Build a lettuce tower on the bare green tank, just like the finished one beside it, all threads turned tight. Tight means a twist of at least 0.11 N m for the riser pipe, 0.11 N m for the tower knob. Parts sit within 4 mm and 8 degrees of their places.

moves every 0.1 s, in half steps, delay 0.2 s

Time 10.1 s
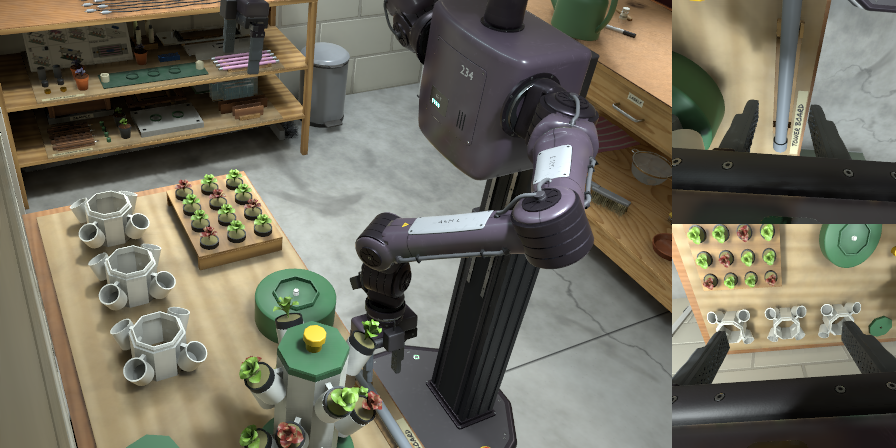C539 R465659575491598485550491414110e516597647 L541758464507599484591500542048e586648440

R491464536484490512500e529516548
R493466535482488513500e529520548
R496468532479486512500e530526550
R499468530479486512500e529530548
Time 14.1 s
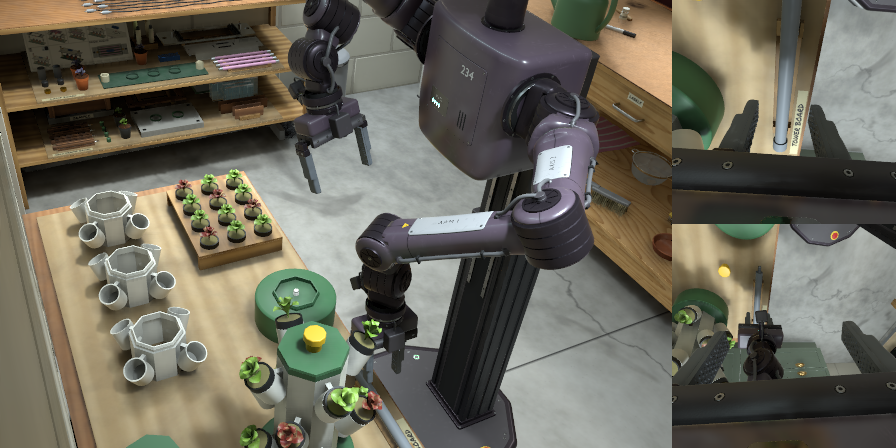C539 R515685514526596486575490565110e499605602 L541758464507599484591500542048e586648440

R461504520512498521500e535468477
R465502520509500520500e532474480
R469500519509500516500e527478483
R473496517508500514500e523482484
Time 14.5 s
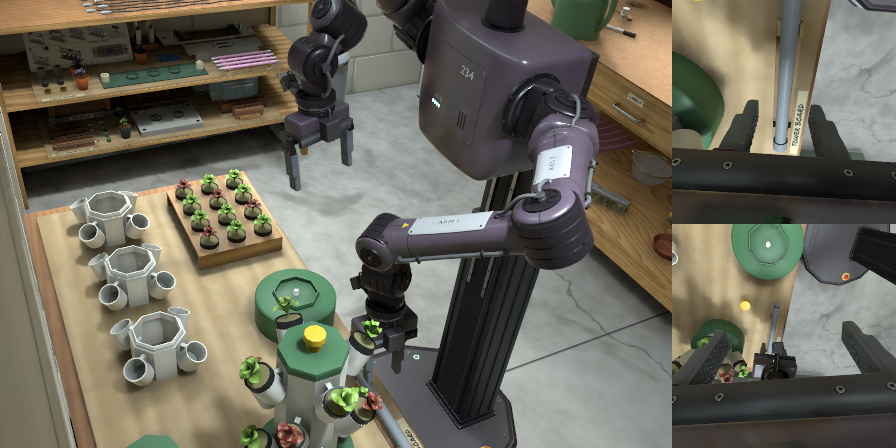C539 R506687518510599495576496565110e506598598 L541758464507599484591500542048e586648440

R476496514505502511500e520486486
R482496513504502509500
R489496508
R495498506501500502500
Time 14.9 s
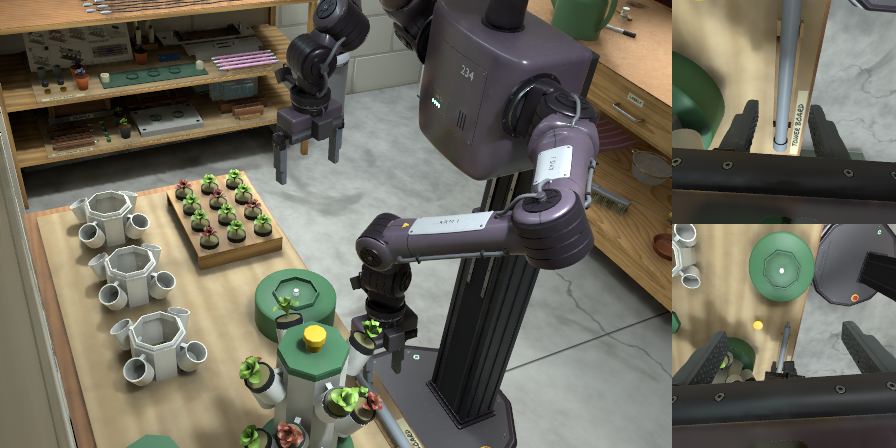C539 R501686521501600499577499564110e511594596 L541758464507599484591500542048e586648440

hold
hold
hold
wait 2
R503498505
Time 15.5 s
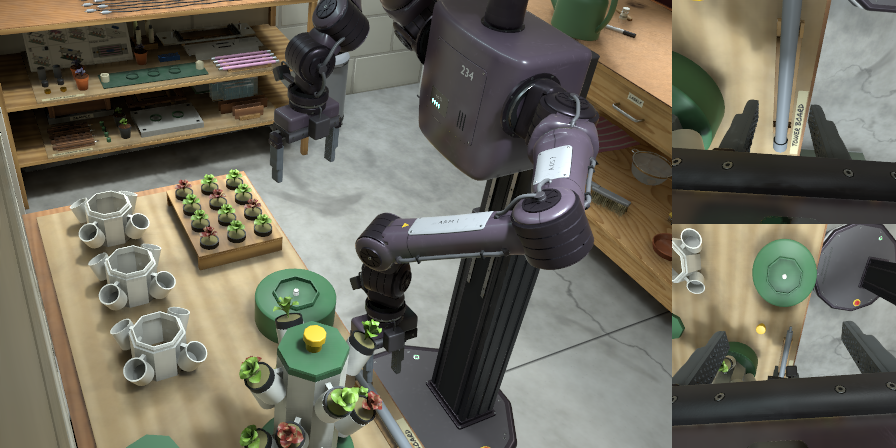C539 R500686521500600500577500564110e511594596 L541758464507599484591500542048e586648440

R505498507
hold
hold
L502502503
L501520504
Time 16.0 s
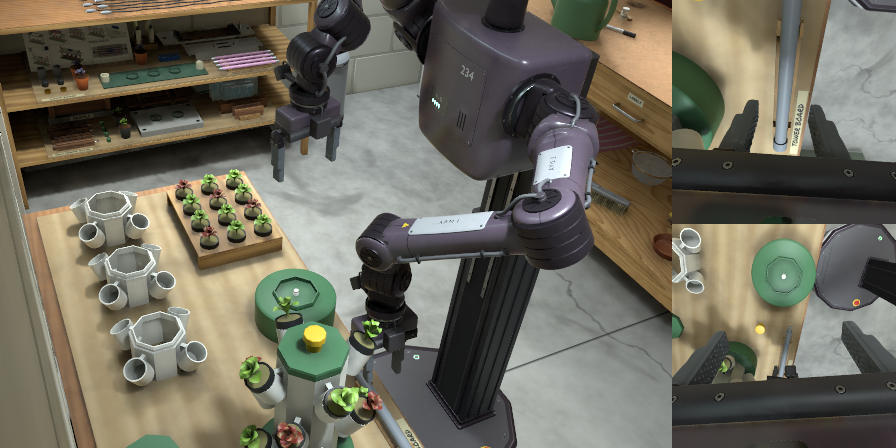C539 R500686522500600500577500564110e511594596 L541758464507599484591500542048e586648440

Re498502497 L500542507e483530504
L499552508500498500500e485542506
L499552508e483538507
L499550508498498501500
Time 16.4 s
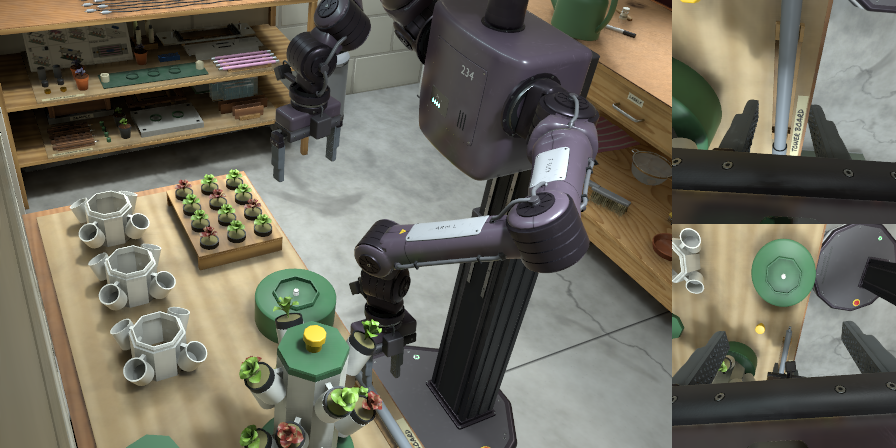C539 R500686522500600500577500564110e511594596 L541764465507599484591500542048e584653441

L500546507
L501536504
L502526503
L501524502
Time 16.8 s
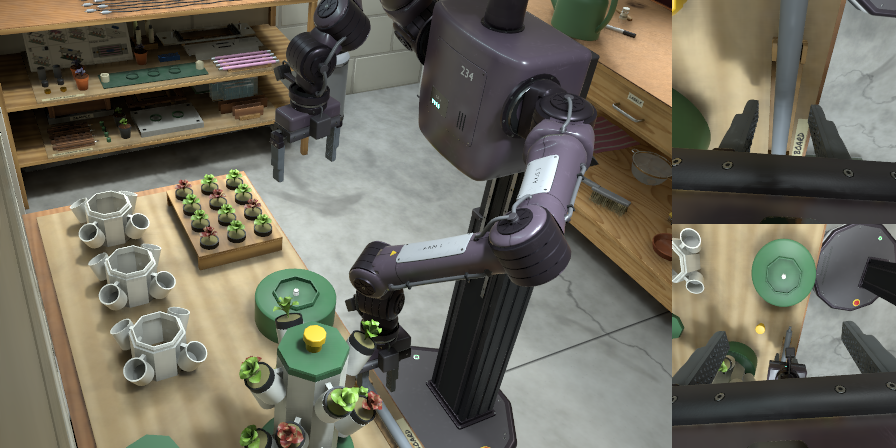C539 R500686522501600500577500564110e511594596 L541776466508598484590500544048e580659443

L501522502
L500512503
hold
hold
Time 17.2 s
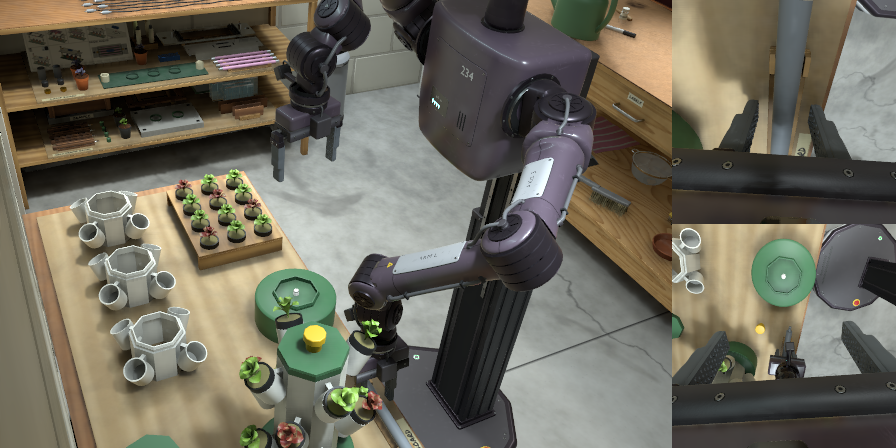C539 R500686522501600500577500564110e511594596 L541781466507598484590500544048e579662444

L502498503500500500460
L501498502500500500460
L501498502500500500460
hold
L501498502500500500460
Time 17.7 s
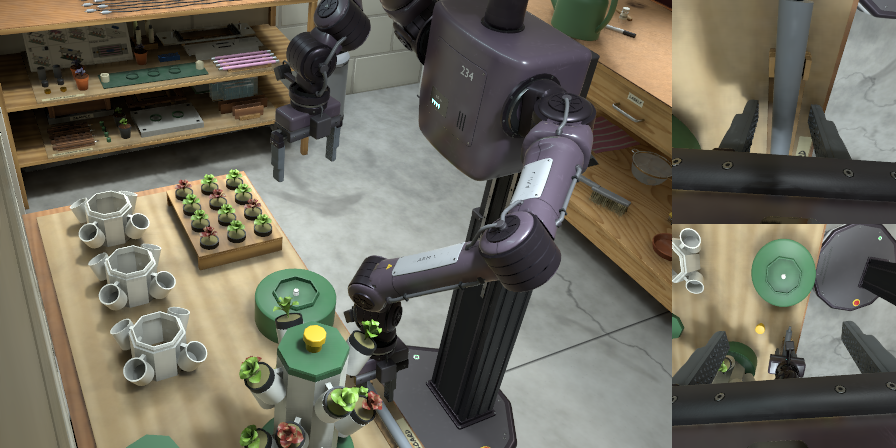C539 R500686522501600500577500564110e511594596 L541781466507598484590500544041e579662444

hold
hold
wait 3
R502498503500500500460 L501464504
R502498503500500500460 L499430508504500502500
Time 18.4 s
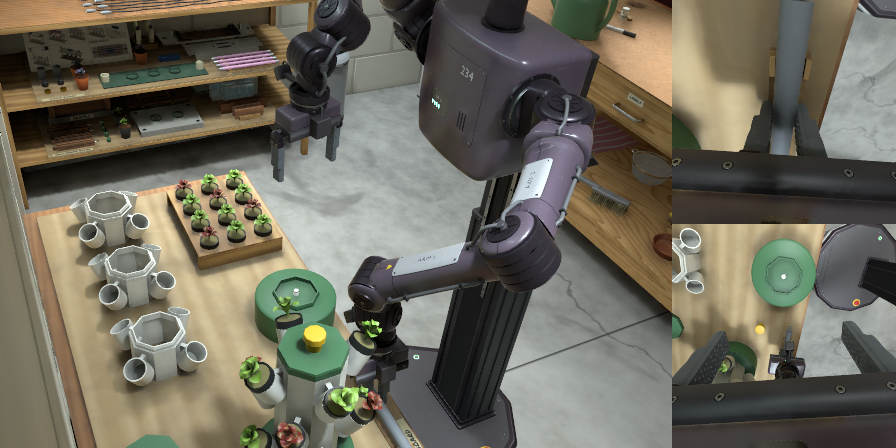C539 R500686522501600500577500564110e511594596 L541781466508598484590500544020e579662444

R502498503498500501460 L494412516512500506500
L491410529521500509500
R501498504500500500460 L486422536529500514500
R501498504500500500460 L484438540532500514500
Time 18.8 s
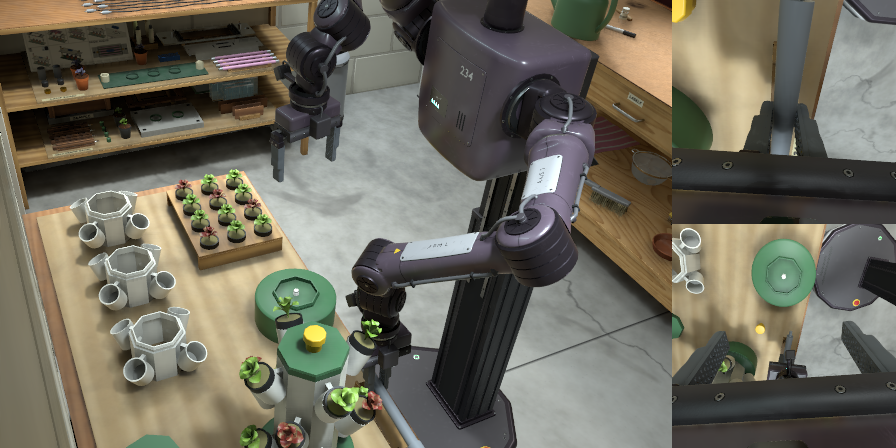C539 R500686521500600500577500564101e511594597 L540766468504599491590501544020e589653439

R501500502500500500465 L483452541533500516500
R500500503 L481458543533500516500
L483460541533502516500
L484458543533502516500
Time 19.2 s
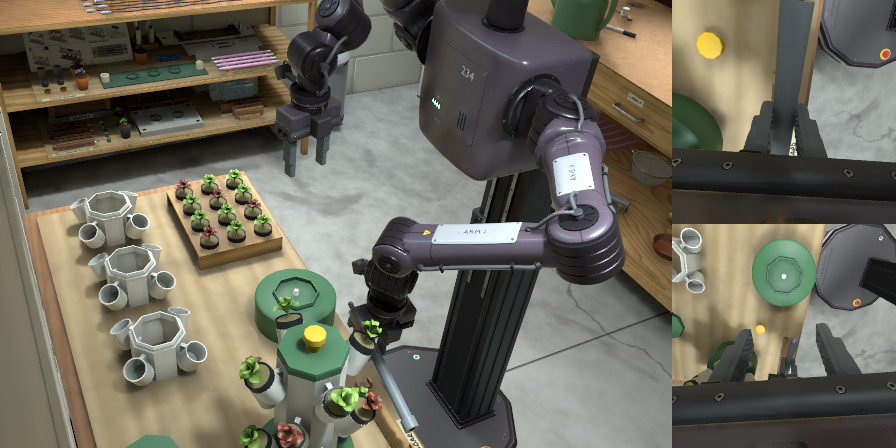C539 R500686521500600500577500564046e511594596 L536753476492599515590500544020e602651437

L484458543533500516500
L484458540533500516500
L484456540533500516500
L484456540533500516500e524496503
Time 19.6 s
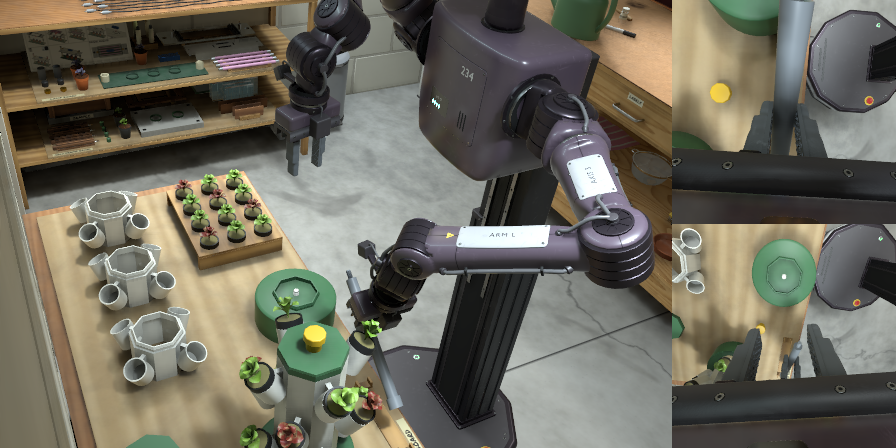C539 R500686522500600500577500564044e511594596 L532744485481590540590500543020e612652437

L484456540534500517500
L483456539534500517500
L485458538533500516500
L484456536533500516500
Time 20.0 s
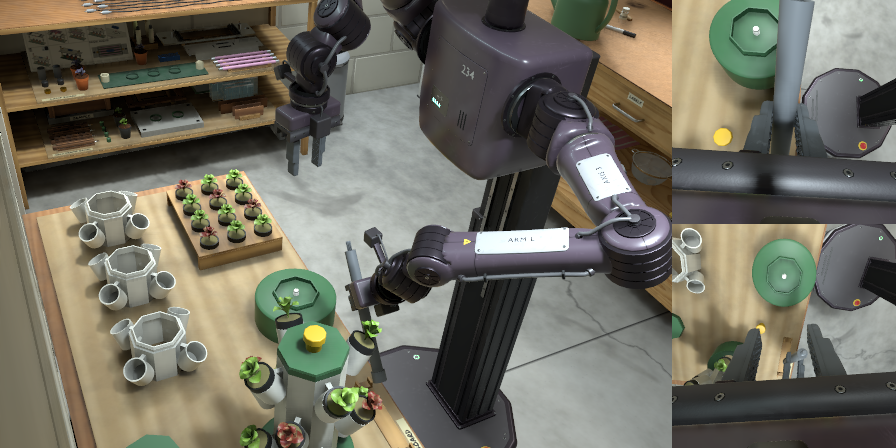C539 R500686521500600500577500564044e511594596 L528735494471574561590500543020e617652437

L484456533533500516500
L484458529533500516500
L483462524533500516500
L480466517533500516500
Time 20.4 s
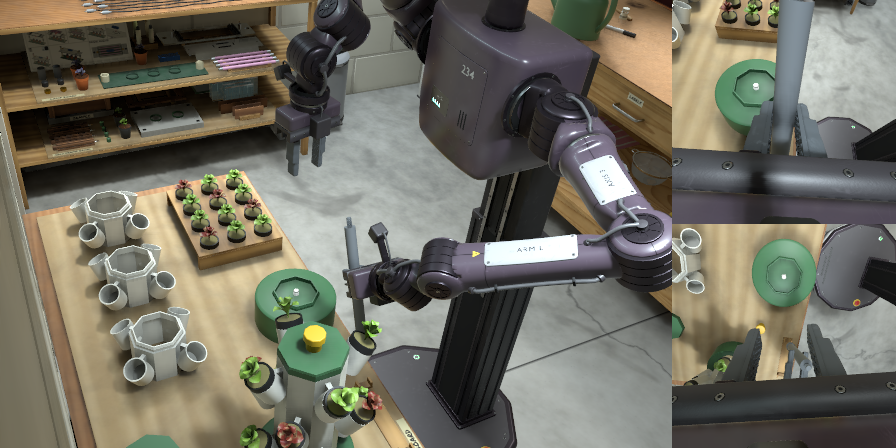C539 R500686521500600500577500564044e511594596 L525726501464552577590500543020e620654438

L477474506529500514500
L474484501524500513500
L458494520520500511500
L443502547515500507500
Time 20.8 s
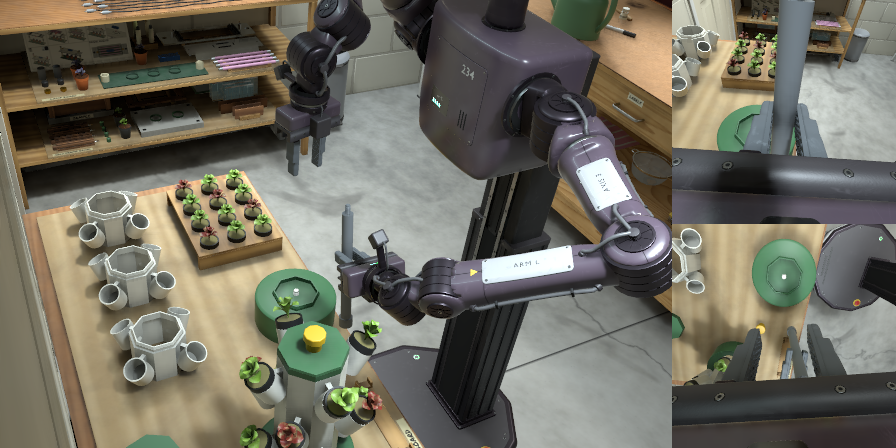C539 R500686521500600500577500564044e511594596 L520719503459528587591500542020e617657438

L435506570508500504500
L437508581
L445506575e429522511
L459504560
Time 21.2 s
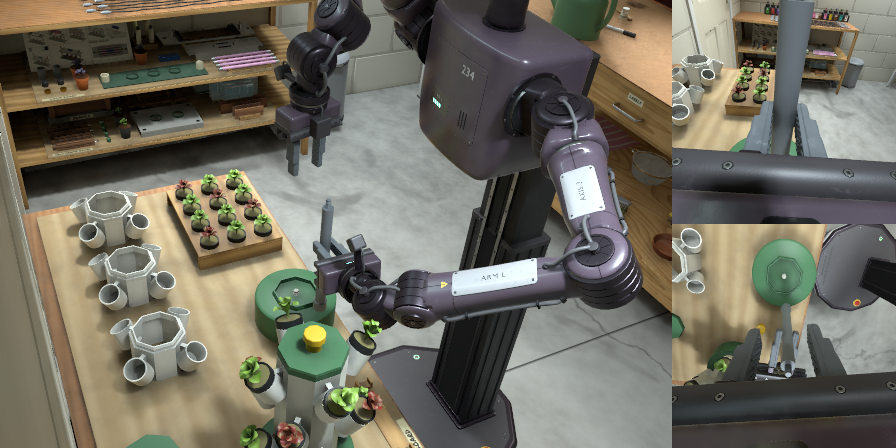C539 R500686521500600500577500564044e511594596 L507720514459517590591500542020e601665439

L480502534
L495500511
hold
hold
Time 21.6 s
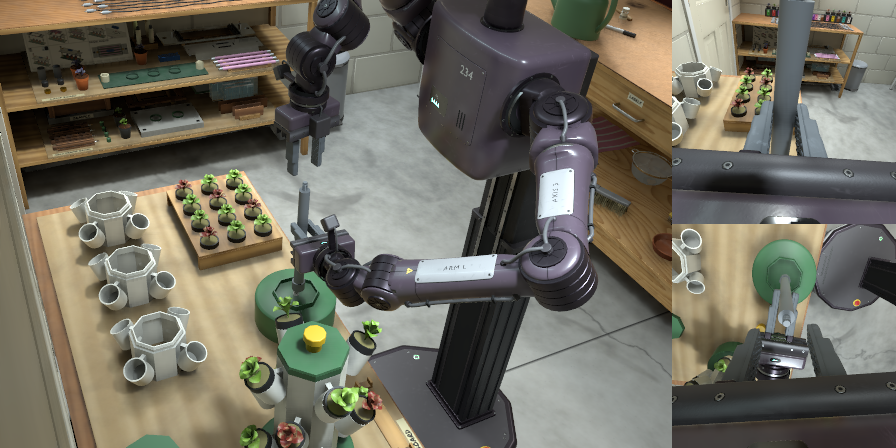C539 R500686522500600500577500564044e511594596 L499721524459518589591500542020e594667440

R501514504500476500500 L499506506
R499530506500448500500 L496510508
R499542506500426500500e506500484 L496512508
R501548504498412501497e509498479 L498512504
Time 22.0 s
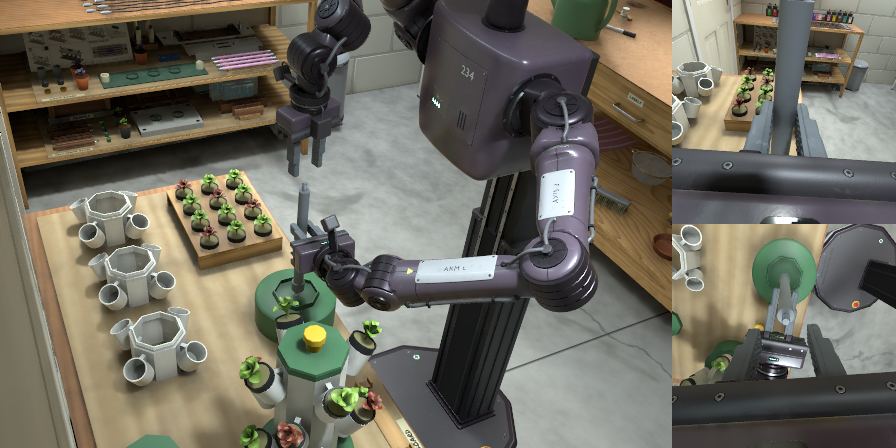C539 R500688522500600500568500574044e511594595 L499722524459518589591500542020e593668441

R501550504498406501500e507502478 L503512500
R502552506500406500500e506506474 L504510502
R502552506500406500500e496514476 L502506503
R499550506498410501500e480526482
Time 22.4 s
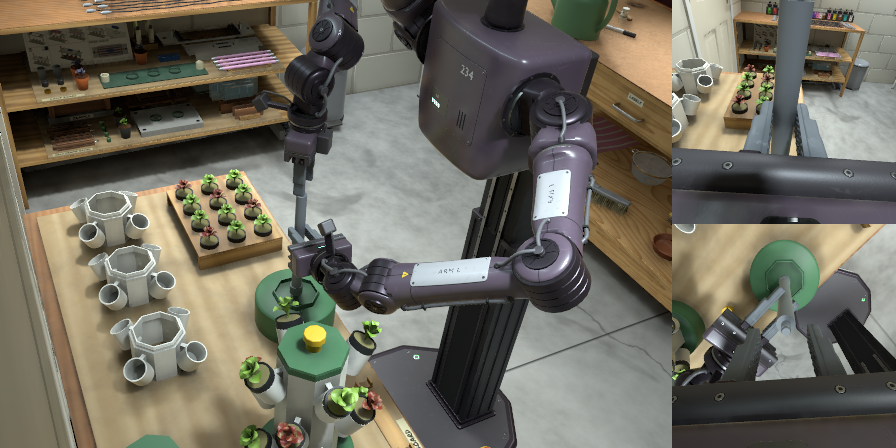C539 R500699522500600500507500600044e513594591 L499725525458518589591500542020e592669441

R499542506498426501500e476528487
R499530506500444500500e480522489
R501516504500468500500e488514494
hold
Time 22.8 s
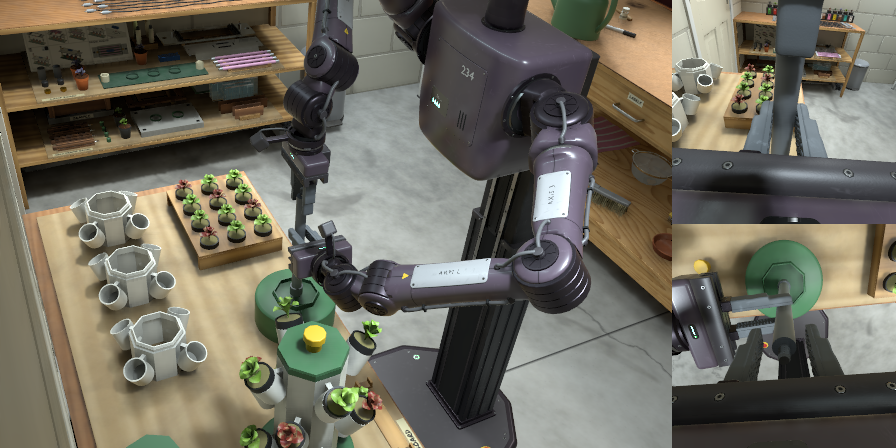C539 R500710523500600500448500585041e509599588 L499725525458518589591500542020e592669441

hold
hold
hold
hold
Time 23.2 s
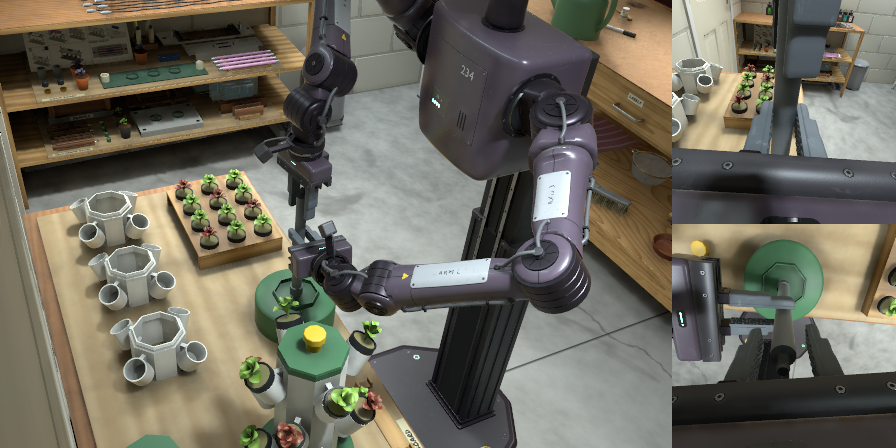C539 R500711523500600500441500580041e509599588 L499725525458517589591500542020e592669441

R500498503
hold
R500498503
hold
hold
R500500503500500500460
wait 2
R502498503
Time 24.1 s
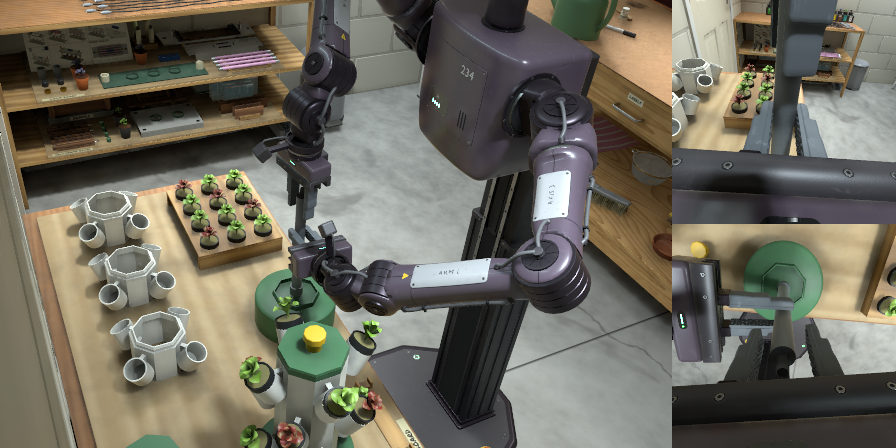C539 R499711523500600501441500580041e509599588 L499725525458517589591500542020e592669441

hold
hold
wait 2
L502504503500500500530
hold
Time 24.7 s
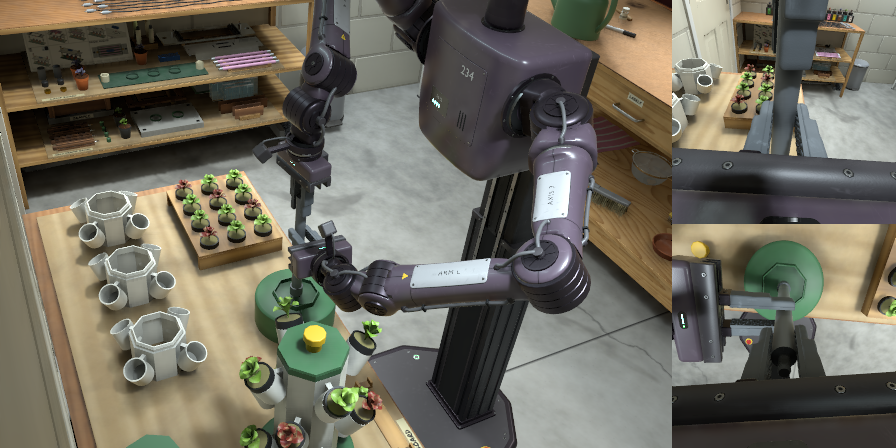C539 R500711522500600500441500580020e509599588 L499725525459517589591500542020e592669441

hold
hold
hold
hold
hold
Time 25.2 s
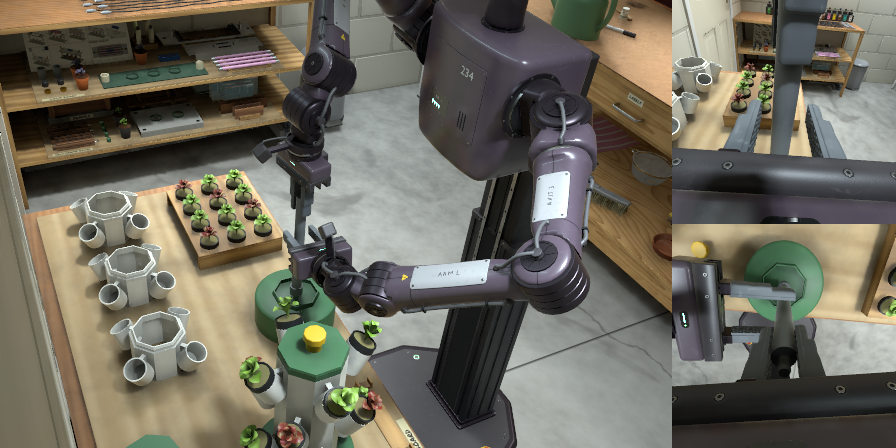C539 R500711522500600500441500580020e509599588 L499726525459517589591500542050e592670441

hold
R501498504498522501500 L508496490500500500507
R501498504498562501500 L519494467
R501498504500588500500 L526496450500500500514
R501498504500596500500e476524504 L532498441
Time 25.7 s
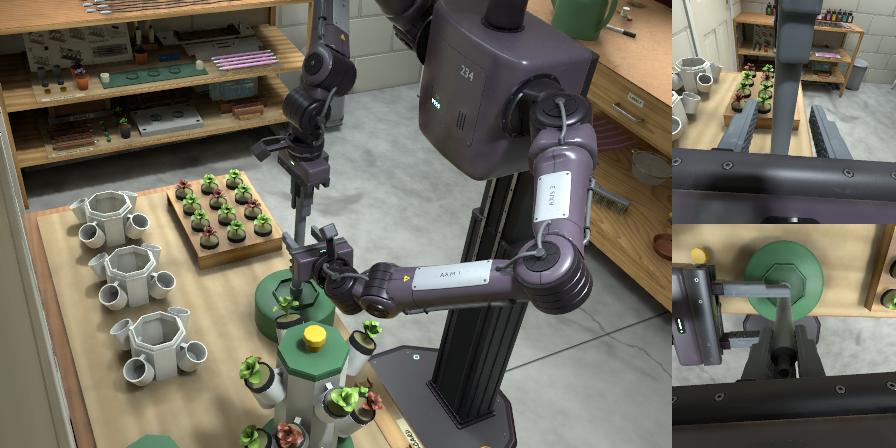C539 R500711522500600500459500591020e507601589 L500725521458517589591500542050e594668440

R501498504500596500500 L530498442500500500520
R502498503500596500500 L526498447
R501498504500596500500e480524502 L520498462
R501498504500594500500
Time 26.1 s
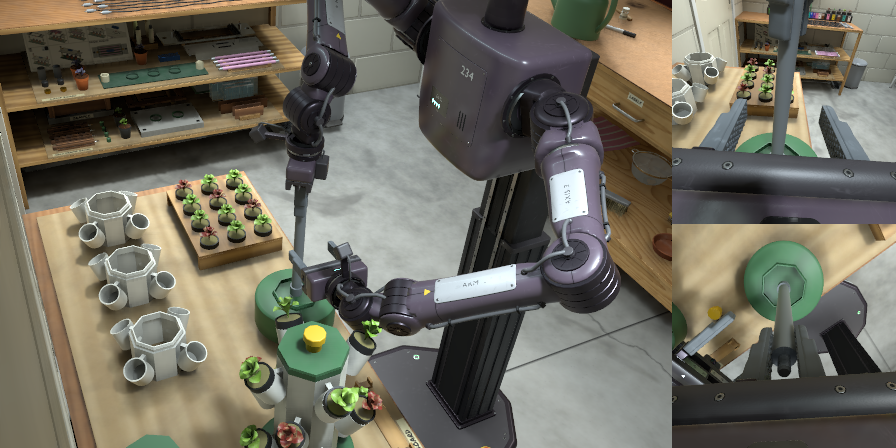C539 R500711522500600500531500595020e501606591 L507725508458517589591500542070e603665439

R501498504500594500500 L503500500
R500498503500596500500e484524502
R500498503500596500500
R501498502498596501500
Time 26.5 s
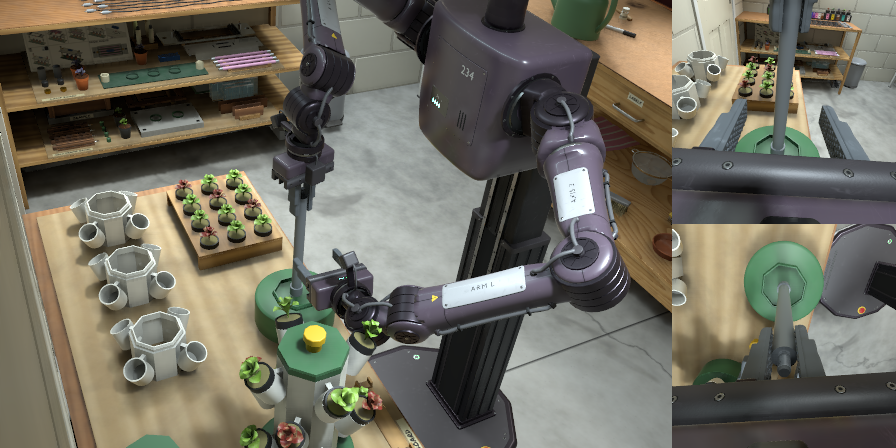C539 R500711523500600500586499550020e497611592 L508725505458517589591500542070e604665438

R500498503498596501500e487522499
R500498503500596500500
R500498503500596500500
R500498503498596501500e488524501
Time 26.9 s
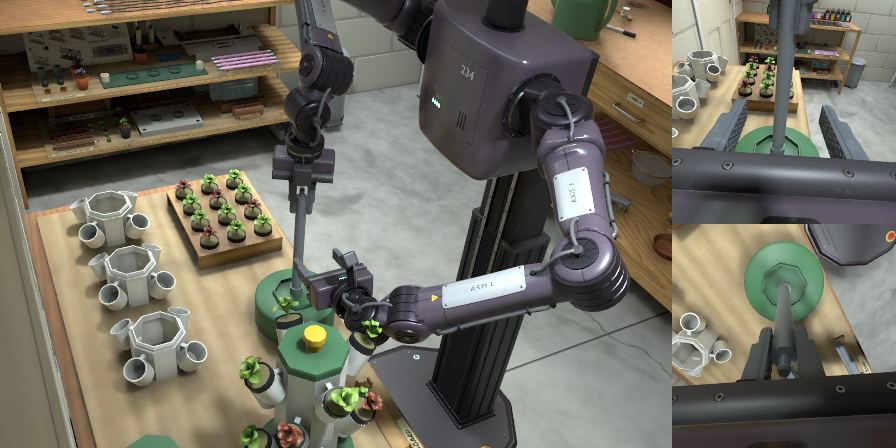C539 R500711523500600500598500480020e494616593 L508725505458517589591500542070e604665438

R500498503498574501500
R500498503500536500500
hold
hold
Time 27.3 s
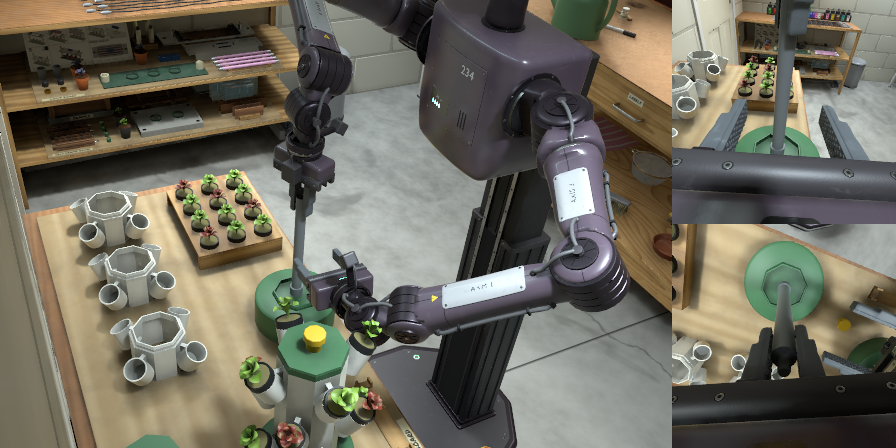C539 R500711523500600500574500433020e492620594 L508725505458517589591500542070e604665438

hold
hold
hold
L499498506
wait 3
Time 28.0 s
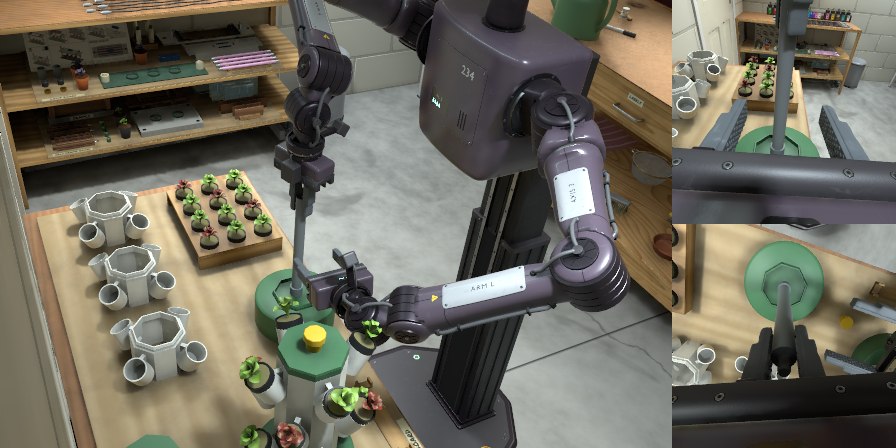C539 R500711523500600500574500433020e492620594 L508725506458517589591500542070e603665438

R498498504498498501512
hold
hold
hold
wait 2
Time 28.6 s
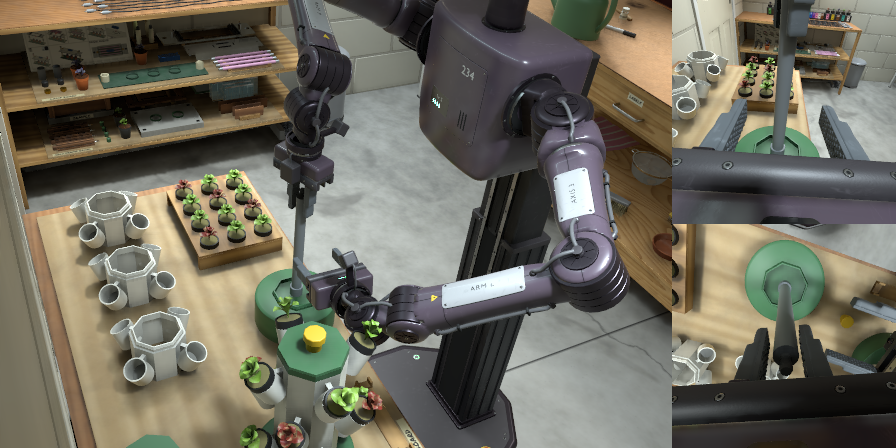C539 R499711523500600500574500433032e492620594 L507725506458517589591500542070e603665438

R504498502500474500500
R504498502500432500500e511482492
R504500502500402500500
R501500502500394500500
